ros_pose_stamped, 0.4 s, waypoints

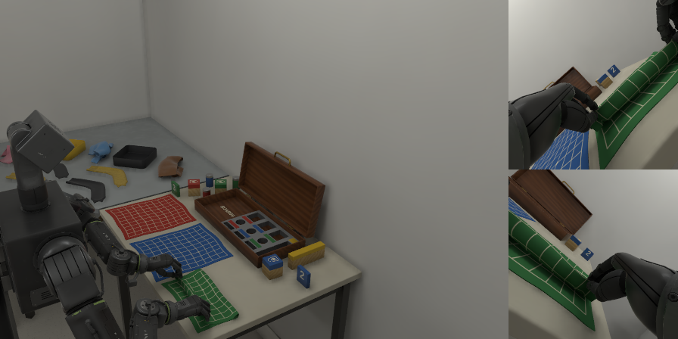R 431 -143 33, 57 -2 -82, 82 -2 57, 0, tips 15 43 100, 19 51 106, 5 47 105, -10 41 102, -23 43 92. L 442 66 33, 56 -15 -82, -79 21 -57, 0, tips 12 -45 99, 19 -51 106, 1 -44 104, -10 -41 102, -23 -43 92. Base. Camera -66 -1170 1048, 50 76 -42, 84 -54 2
right_pose: {position: {x: 0.4313, y: -0.1430, z: 0.0328}, orientation: {x: 0.684, y: 0.665, z: 0.209, w: 0.216}}
right_gripper: {position: 0.0000}
right_thumb: {thumb_x: 0.0150, thumb_y: 0.0434, thumb_z: 0.1002}
right_index: {index_x: 0.0186, index_y: 0.0506, index_z: 0.1061}
right_middle: {middle_x: 0.0052, middle_y: 0.0468, middle_z: 0.1053}
right_ring: {ring_x: -0.0103, ring_y: 0.0414, ring_z: 0.1024}
right_little: {little_x: -0.0234, little_y: 0.0427, little_z: 0.0919}
left_pose: {position: {x: 0.4416, y: 0.0660, z: 0.0328}, orientation: {x: -0.582, y: 0.756, z: -0.239, w: 0.183}}
left_gripper: {position: 0.0000}
left_thumb: {thumb_x: 0.0123, thumb_y: -0.0447, thumb_z: 0.0994}
left_index: {index_x: 0.0191, index_y: -0.0507, index_z: 0.1057}
left_middle: {middle_x: 0.0009, middle_y: -0.0441, middle_z: 0.1041}
left_ring: {ring_x: -0.0103, ring_y: -0.0411, ring_z: 0.1023}
left_little: {little_x: -0.0232, little_y: -0.0431, little_z: 0.0920}
base: {forward: 0.0000, left: 0.0000, turn_left: 0.000}

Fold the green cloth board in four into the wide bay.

right_pose: {position: {x: 0.4294, y: -0.1430, z: 0.0309}, orientation: {x: 0.684, y: 0.665, z: 0.208, w: 0.216}}
right_thumb: {thumb_x: 0.0190, thumb_y: 0.0703, thumb_z: 0.0798}
right_index: {index_x: 0.0162, index_y: 0.0244, index_z: 0.0927}
right_middle: {middle_x: 0.0042, middle_y: 0.0340, middle_z: 0.0983}
right_little: {little_x: -0.0233, little_y: 0.0432, little_z: 0.0919}
left_pose: {position: {x: 0.4399, y: 0.0661, z: 0.0311}, orientation: {x: -0.582, y: 0.756, z: -0.239, w: 0.183}}
left_thumb: {thumb_x: 0.0182, thumb_y: -0.0701, thumb_z: 0.0803}
left_index: {index_x: 0.0162, index_y: -0.0254, index_z: 0.0934}
left_middle: {middle_x: 0.0041, middle_y: -0.0349, middle_z: 0.0986}
left_ring: {ring_x: -0.0103, ring_y: -0.0413, ring_z: 0.1024}
left_little: {little_x: -0.0231, little_y: -0.0431, little_z: 0.0920}
